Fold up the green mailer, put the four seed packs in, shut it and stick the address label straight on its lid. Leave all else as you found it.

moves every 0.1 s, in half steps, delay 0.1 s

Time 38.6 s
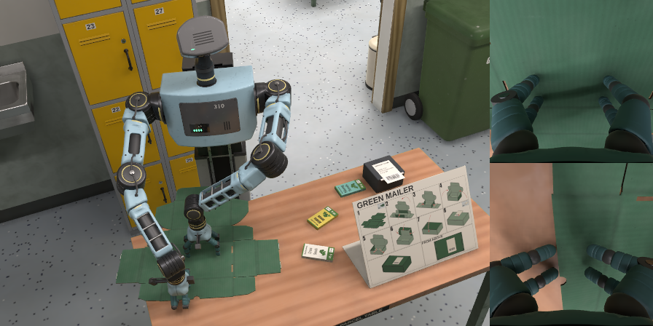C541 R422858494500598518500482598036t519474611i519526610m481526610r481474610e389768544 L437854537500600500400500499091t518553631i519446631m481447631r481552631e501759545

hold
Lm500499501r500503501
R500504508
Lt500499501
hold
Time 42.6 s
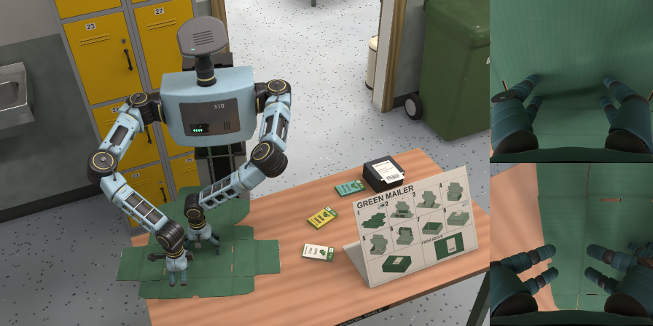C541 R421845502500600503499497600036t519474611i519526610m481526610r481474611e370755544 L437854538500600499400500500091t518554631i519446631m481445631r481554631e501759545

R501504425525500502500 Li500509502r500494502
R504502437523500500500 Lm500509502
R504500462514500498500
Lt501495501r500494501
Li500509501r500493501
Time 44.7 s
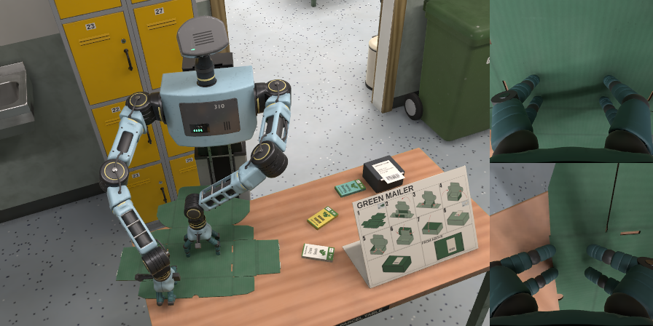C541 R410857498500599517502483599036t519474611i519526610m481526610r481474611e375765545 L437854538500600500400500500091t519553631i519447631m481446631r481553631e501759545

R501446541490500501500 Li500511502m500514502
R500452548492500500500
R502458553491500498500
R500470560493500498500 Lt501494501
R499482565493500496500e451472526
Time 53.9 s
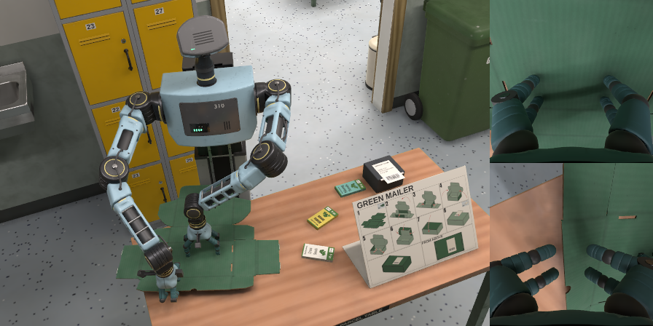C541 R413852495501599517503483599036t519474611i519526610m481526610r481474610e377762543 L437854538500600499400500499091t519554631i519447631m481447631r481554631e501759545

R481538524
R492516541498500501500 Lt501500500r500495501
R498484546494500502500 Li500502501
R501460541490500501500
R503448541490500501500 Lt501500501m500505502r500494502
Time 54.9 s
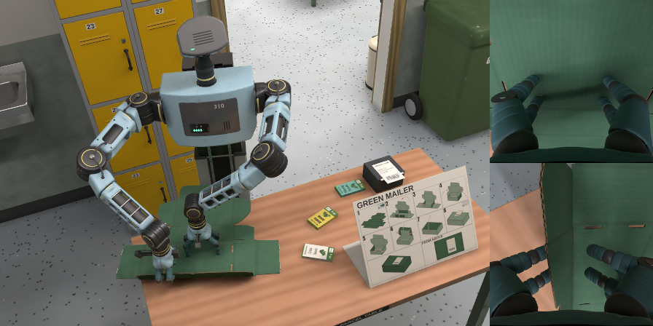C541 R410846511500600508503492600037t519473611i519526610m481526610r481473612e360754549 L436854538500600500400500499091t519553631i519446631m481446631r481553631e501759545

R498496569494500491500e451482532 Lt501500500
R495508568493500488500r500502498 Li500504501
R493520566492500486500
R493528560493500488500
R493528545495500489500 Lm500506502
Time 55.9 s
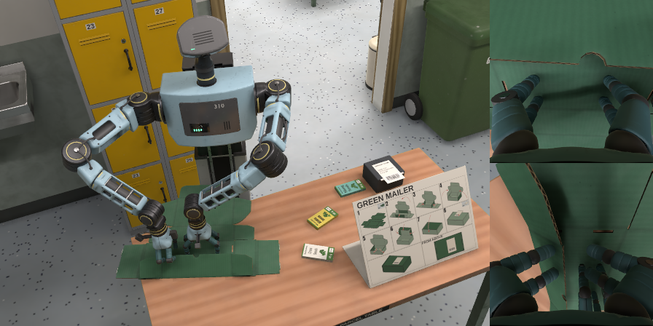C541 R409849529511599498503502600036t519474611i519526610m481526610r481474610e346753559 L436854538500600500400500500091t519553631i519447631m481446631r481553631e501759545

Lm500507502
hold
Lr500496502
hold
Rt500500501
Lt500498501i500504501
Lm500508501
R501512504
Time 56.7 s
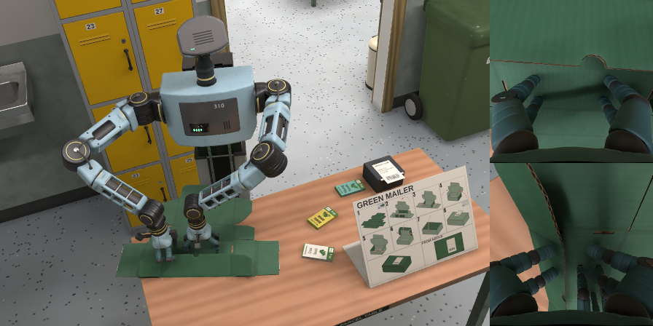C541 R409849529511599498503502600036t519474610i519526610m481526610r481474611e346753560 L436854538500600501400500500091t519554631i519447631m481446631r481553631e501759545

R503500487505500503500 Li500504501r500496501
R505484465508500508500
R507474442509500512500t500500501
R508472423512500515500 Lt499497500
R508482415512500513500
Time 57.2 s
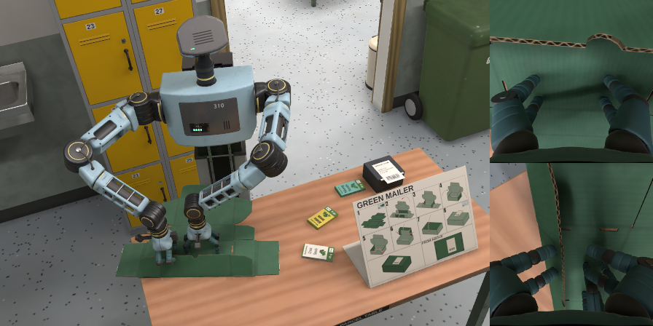C541 R409846524506600502503498600036t519474611i519526610m481526610r481474611e349752557 L436854538500600500400500500091t519554631i519447631m481447631r481553631e501759545

R508492413511500511500
R505480424500500508500
R500456440489500505500
R489438459484496500500t500500499e485460506
R476436473486488495500
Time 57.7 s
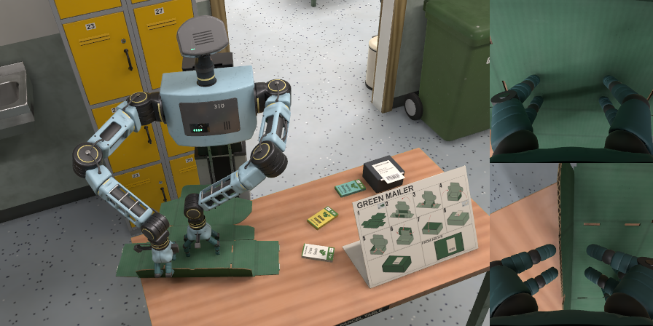C541 R410840510500600503503497600036t519474611i519526610m481526610r481474611e358751550 L436854538500600500400500500090t519553631i519447631m481447631r481553631e501759545

R469448484489476490500 Lt500498501i500504502
R468462488490466486500
R466470488490460484500
R466474488490456484500
R461472488489456482500 Lm500508502
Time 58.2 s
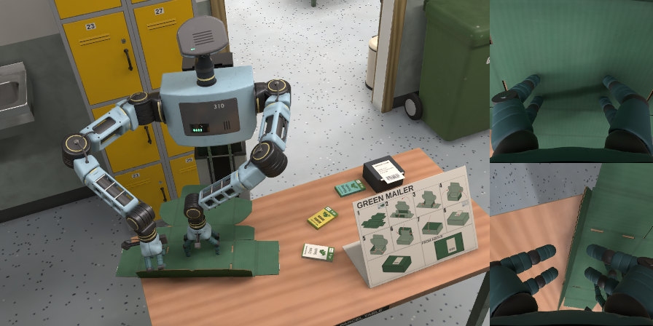C541 R404830507508600495484506598036t519474610i519526610m481526610r481474611e350745556 L436854538500600500400500500090t519553631i519447631m481447631r481553631e501759545

R459472486489456482500
R457472485489456482500
R457472485489454482500
R457474485490454484500 Li500504501
R459474486488454485500
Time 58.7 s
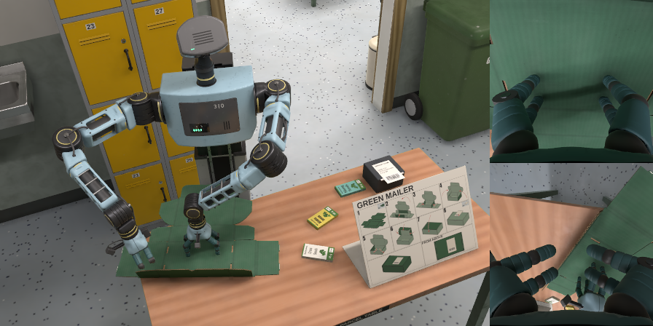C541 R395824504522597492455517588036t519474610i519526610m481526610r481474611e341745565 L436854538500600500400500500090t519553631i519447631m481447631r481553631e501759545

R461480486488456485500 Lm500509501
R463486487489456482500
R463496487489456482500
R463506487489456482500
R463540485490460484500 Lr500496501
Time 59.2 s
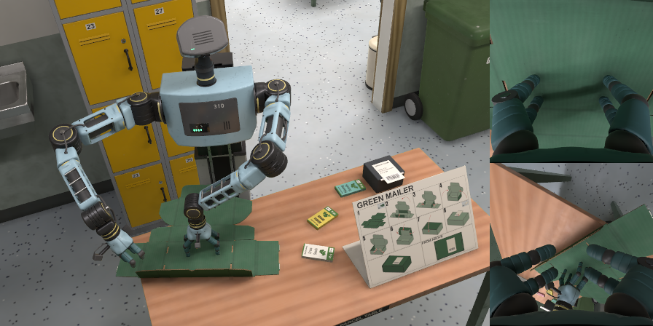C541 R388820502536593494433531568036t519474610i519526610m481526610r481474611e336747571 L436854538500600500400500500090t519553631i519447631m481447631r481553631e501759545

R460582484491464488500
R465620485493470489500
R472638487494474491500e534556466
R483634492494480493500
R495618495
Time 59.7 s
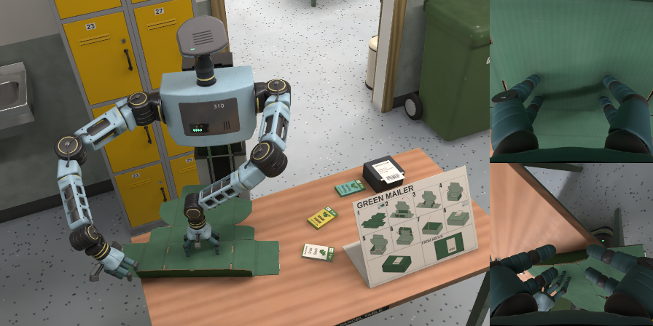C541 R381839500546589498423541549036t519474610i519526610m481526610r481474611e339754568 L436854538500600500400500500090t518553631i519447631m481447631r481553631e501759545

R501582496496494499500
R501546498498498501500
Lm500509502
Lt500499500
hold
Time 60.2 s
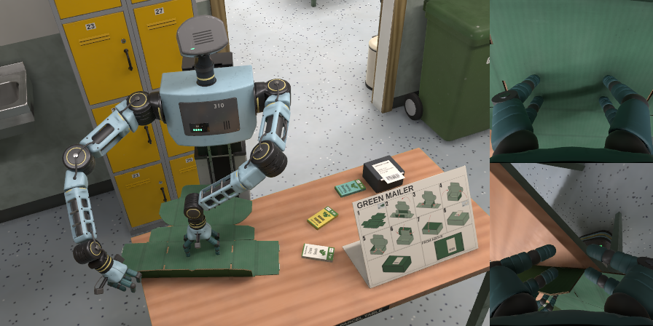C541 R380851500547588498421543545036t519474610i519526610m481526610r481474611e344762564 L436854538500600500400500500090t518553631i519447631m481447631r481553631e501758545

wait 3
R503502497
hold
hold
R502502516
R501500535500502500500
R499500552500504500500
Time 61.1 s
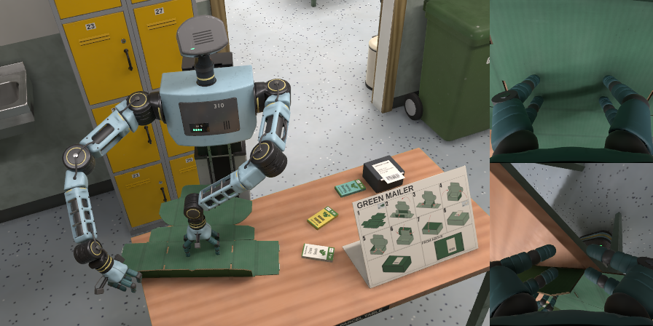C541 R380852500547588498421543545036t519474610i519526610m481526610r481474611e344762564 L436854538500600500400500500090t518553631i519447631m481447631r481553631e501759545

R499500558
R501502560502504499500
R505502559 Lt500499501m500510502
R513502557 Lr500497502
R522502552 Li500503501
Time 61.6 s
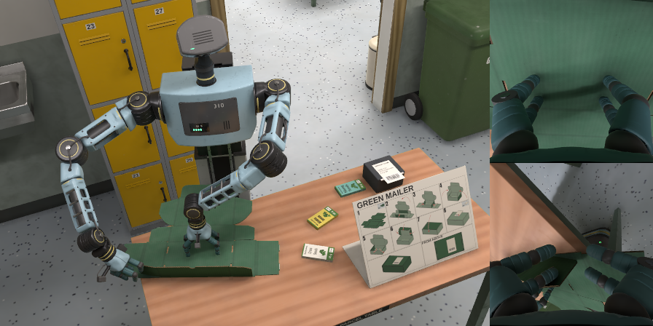C541 R380851512547588497422543547036t519474610i519526610m481526610r481473611e337759573 L436854538500600500400500500090t518553631i519447631m481447631r481553631e501759545

R538502540
R547502523
R548502495 Lm500510501
R547502473
R545502461e526504458
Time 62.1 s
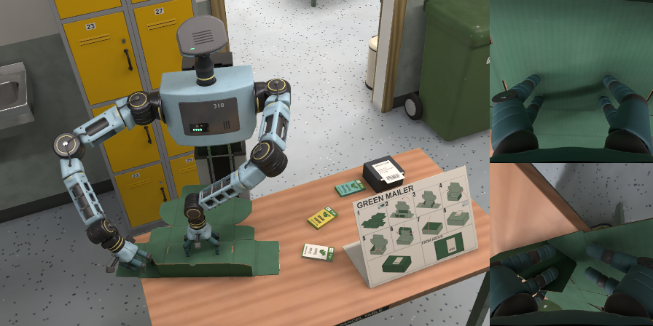C541 R387851519547588497423543547036t519474610i519526610m481526610r481474611e335758576 L436854538500600500400500500090t518553631i519447631m481447631r481553632e501759545

R547502460 Lr500496501
R552502471 Lt500499500
R559502482
R562502494
R562502498 Lm500509502r500496501
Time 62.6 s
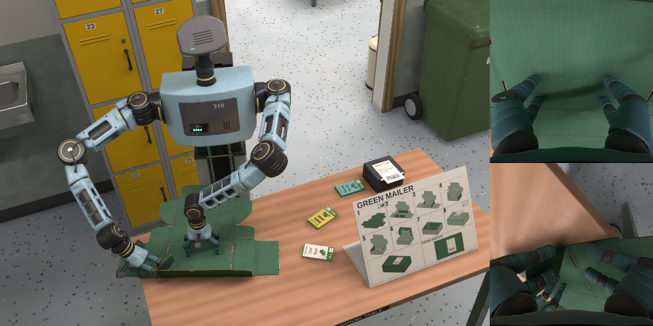C541 R396851514547588497423543547036t519474610i519526610m481526610r481474610e340759568 L436854538500600500400500500090t518553631i519447631m481447631r481553631e501759545

R546502500r500499501
Rt500499501 Lt501499500
Rr500498501
hold
Rr500499500 Lr500496501
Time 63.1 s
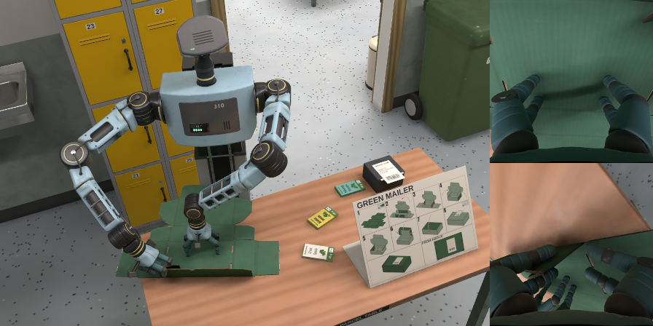C541 R405851514547588497423543547037t519473611i519526610m481526610r481473611e342759565 L436854538500600500400500500090t519553631i519447631m481447631r481553631e501759545

hold
Lt500499500
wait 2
R480502495 Lm500510501
R457502495
R439502496t500501499
R431502498 Lr500496501
R430502502
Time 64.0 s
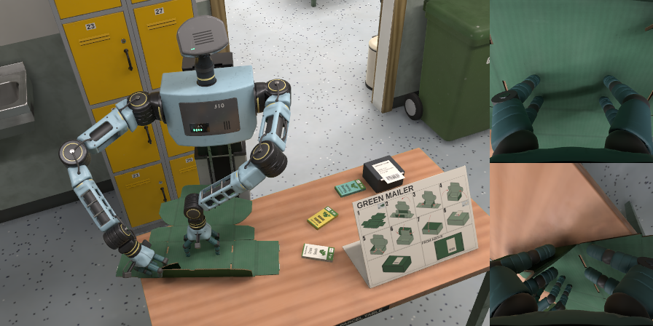C541 R399851513547588497423543547037t519473611i519526610m481526610r481473611e341759567 L436854538500600500400500500090t519553631i519447631m481447631r481553631e501759545

R435496505
R450470505497496505500r500500499
R465440507496490507500t500499501i500501501m500501501r500499500
R471424516498490507500 Lt500499501i500502501m500510502
R470426527502492501500t500498502i500502502m500502502r500498502
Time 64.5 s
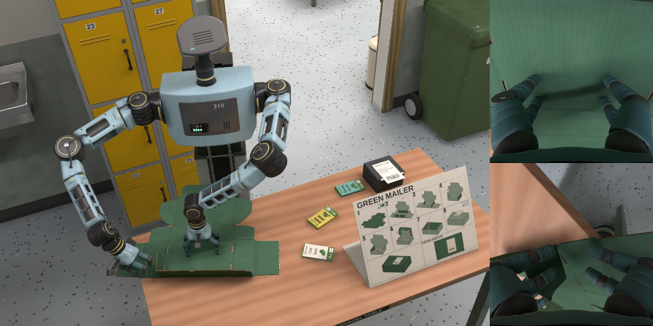C541 R387847515545589497421542545036t519474610i519526610m481526610r481474611e336756574 L436854538500600500400500500090t519553631i519447631m481447631r481553631e501759545

R461444541511500493500i500502502m500502502
R456464551519508485500t500495505i500505505m500505505r500494505 L505522495
R454482562523514479500t500495504i500505504m500505504r500495504 L509496494
R458496567525516477500t500493505i500508506m500508506r500492506 L515470488t500501501i500499501m500507503r500499502
R469504568525518477500t500495504 L536462478t500501500m500505502
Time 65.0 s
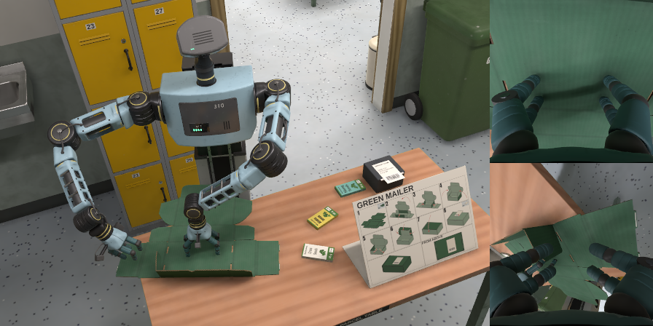C541 R379836524550587502424543548046t519469615i519531615m481531615r481469615e330752585 L437854538500600500400500499090t519554631i519448631m481448631r481553631e501758545

R479508570525518477500t500494506i500507507m500507507r500493507 L556462470501502502500t500505500i500494500m500494500r500505500
R489512573523518477500t500495505 L578478465500504500500i500495499m500490498r500506499
R493518574523516477500t500496506i500505508m500505508r500495508 L586488456500506500500t500506500i500493499m500487498r500508499
R495524574523516477500t500496506m500504506 L587496452r500506499
R494526572525516477500t500497506i500504507m500504507r500496507 L588496450500504500500t500505499i500494499m500491499r500507499
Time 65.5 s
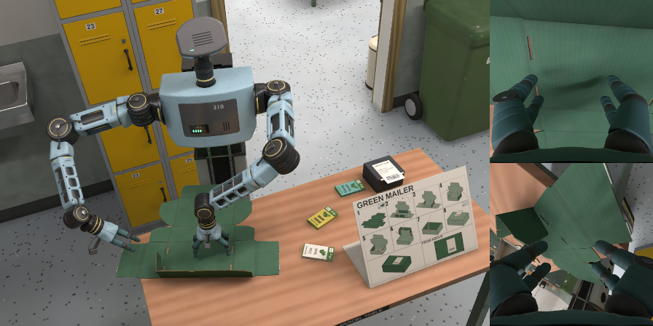C541 R375838538564576509438545564063t519460623i519540623m481540623r481460623e327751594 L448848531500600500400500501100t519559632i519443631m481445632r481557632e512753543

R496526571525518477500t500496506i500504506m500503506r500497506 L587498452500504500500i500496500
R497526573525518477500t500495504i500505504m500505504r500495504 L587498454500504500500t500505500i500495500m500494500r500506500
R497526575523516477500 L585500454499504498500i500496500r500504500
R497526575523516477500t500496501i500504501m500505501r500495501 L579506456499504498500
R495526574523516477500t500497500i500504500 L560528467e522510506
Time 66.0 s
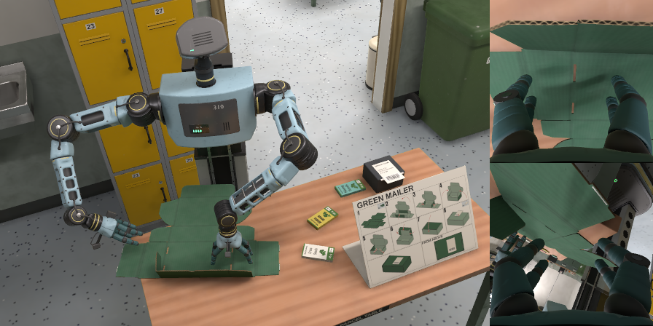C541 R374843552577563512454542579076t519454631i519546631m481546631r481454631e327752598 L465847521499600500400499504112t519566631i519435631m481435631r481566631e526751544

R495526574523518477500t500495500i500505500m500505500r500495500 L537550482e499524502
R495526574523518477500i500504500r500496500 L519556493
R497526573523516477500t500495500i500505500m500505500r500495500 L506544498
R497526575523516479500i500504500m500504500r500496500 L502526501
R499526573525516479500t500495500i500505500m500505500r500495500 Lt500499500
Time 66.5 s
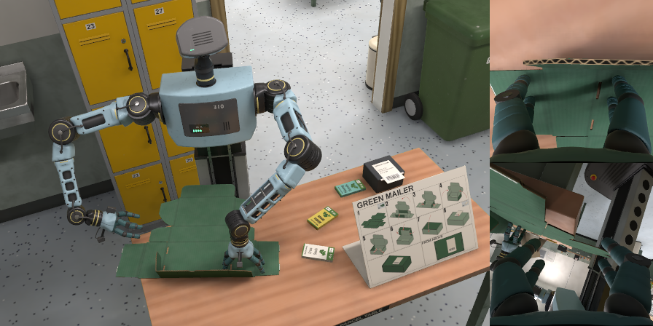C541 R373848567588547510471534589088t519448631i519552631m481552631r481448631e327754598 L472854516500600500400500505112t518567631i519433631m481433631r481567631e528754545

R498526571525516479500i500504500m500504500r500496500 Li500501501
R500528568525518477500t500495500i500506500m500505500r500494500
R502528568523518477500t500496500m500504500 Li500502501m500502500r500499500
R508532568523518477500t500495500i500506500m500506500r500495500
R517538572523516479500r500496500 Lm500503501r500499501
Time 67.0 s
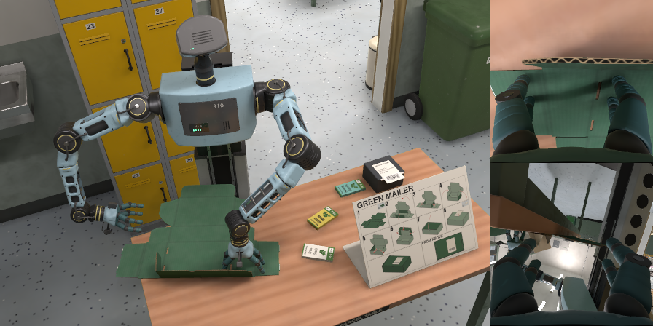C541 R373853582595530506487522597102t519441631i519559631m481558631r481441631e329762595 L472854516500600500400500505112t518566631i519433631m481433631r481567631e528754545

R526546574525516479500t500495500i500505500m500505500r500495500 Li500503501
R539552575525516479500e543594497 Lr500498501
R552554569523516479500t500497500i500503500m500503500r500497500 Lt500498501m500503502r500498501
R571550556518514483500 Li500503502
R586540541513510488500 Lm500504502
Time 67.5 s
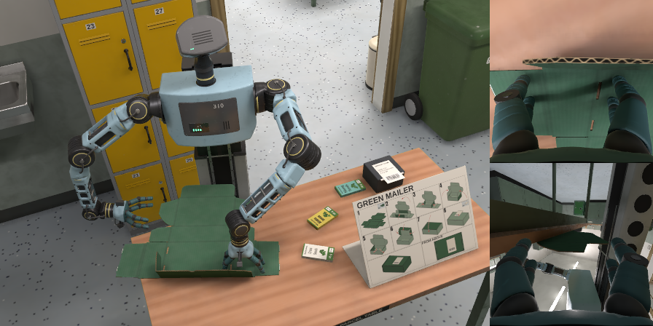C541 R378862597599514498501506600112t519435631i519565631m481565631r481435631e336779594 L472854516500600499400500505112t518567631i519433630m481433630r481567631e528754545

R601524523 Li500504502r500498501
R610512508
R615504496 Lr500497501
R610500493e508506483 Lm500505502
R581498493
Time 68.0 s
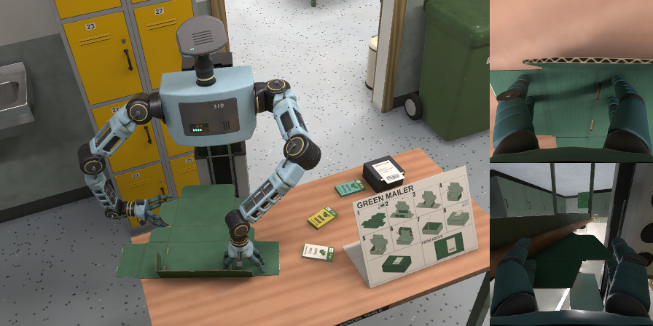C541 R398867602599509494506500600112t519434631i519566631m481566631r481434631e341787595 L472854516500600499400500505112t518567631i519433631m481433631r481567631e528754545

Lt501497501i500505502
hold
hold
Lr500497502
Li500505501m500506502
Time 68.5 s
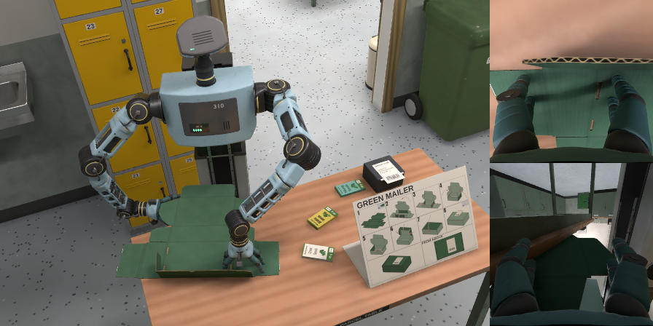C541 R408867602599509494506500600112t519434631i519566631m481566631r481434631e342787594 L472854516500600499400500505112t519566631i519433631m481433631r481567631e527754545

Lr500496502
Lt500497501
Li500505502
R502498499
Li500506502
hold
Lm500507502
Li500506503m500507503r500495502
hold
R501486496501500502500 L502522501t500497502
R500460492502500506500 L504526501
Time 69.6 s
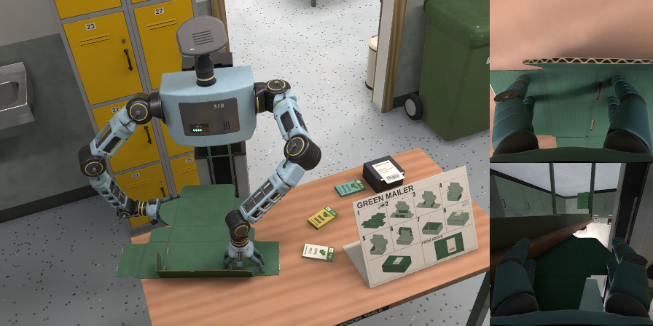C541 R408867602599509494506500600112t519434631i519566631m481566631r481434631e342787594 L472854516500600500400500505112t519566631i519433631m481433631r481567631e528754545

R499434490501500512500 L504528501
R498418486501500518500 Li500507503
R499412482502500522500 Lt500496501r500494501
R500412475502500524500 Lm500508503
R499414467500500525500
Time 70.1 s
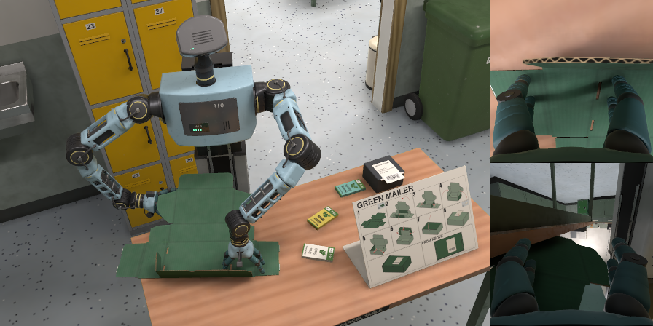C541 R407855600598518495506500600112t519434631i519566631m481566631r481434631e333772595 L472854516500600499400500505112t519566631i519433631m481433631r481567631e528755545

R499418459500500525500r500499500 Lr500494502
R497422451500500525500 Li500508502
R498428445500500525500 Lr500494503
R499438440501500527500 Lm500509503
R498450436500500531500r500498499
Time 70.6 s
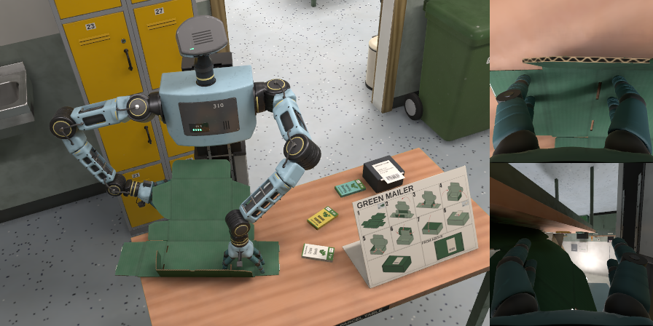C541 R406839593593536495506499600112t519434631i519566631m481566631r481435632e326750606 L472854516500600499400500505112t518567631i519434631m481433631r481567630e528754545

R497464435502500537500
R495474435503500541500r500496498 Lt500495502r500493503
R496484437504500545500 Li500508503
R497492443508498544500r500494498 Lm500509503
R499498449509498543500r500494497
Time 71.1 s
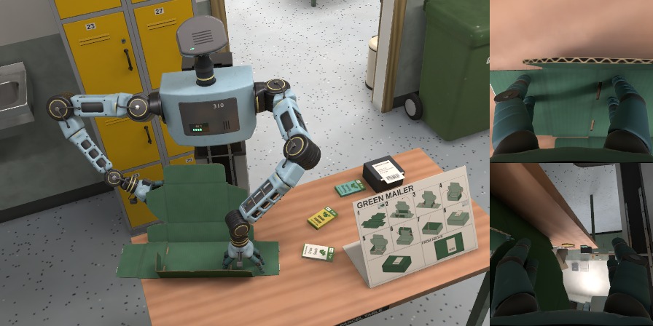C541 R405832581581559496505499600112t519434631i519566631m481566631r481437632e326739612 L472854516500600499400500505112t518566631i519434631m481433631r481567631e527755545

R501504456514498544500r500493497
R502508460514500544500 Lr500492503
R505510464514500546500r500493497
R505512464512500546500r500493497 Lm500510503
R505516465510498547500r500493497
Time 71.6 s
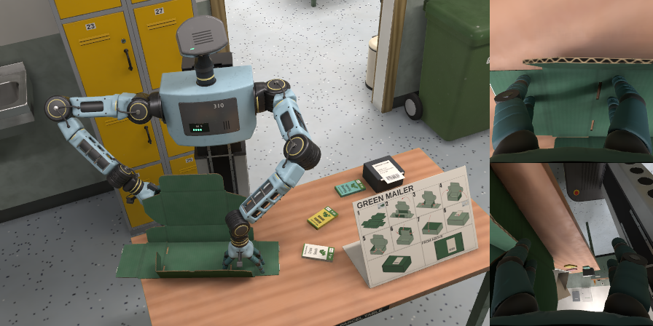C541 R404833574560580504504492600112t519434631i519566631m481566631r481436631e326739606 L472854516500600499400500505112t518566631i519434631m481433631r481567631e527755545

R507518465509498547500r500493497
R510518468507498548500 Lm500510504
R516518467503498549500 Lt500494502r500491503
R520518466496496547500
R521518463489496542500r500493498 Li500509504
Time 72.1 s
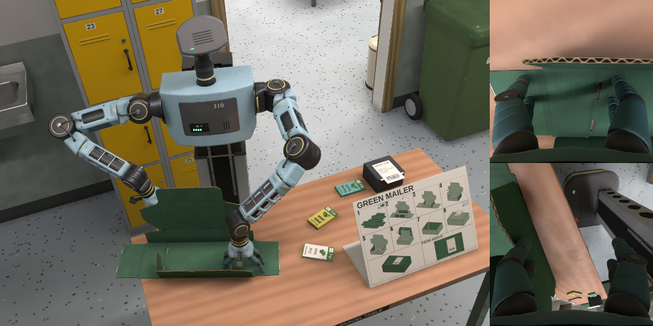C541 R405836568531595509506488599112t519434631i519566631m481566631r481434631e327755598 L472854516500600499400500505112t518566631i519434631m481433631r481567631e527755545

R520518466483498538500
R518516473482498527500 Lt500495502m500511504
Lr500492503
Rr500495497
R503504495 Li500510503m500511504
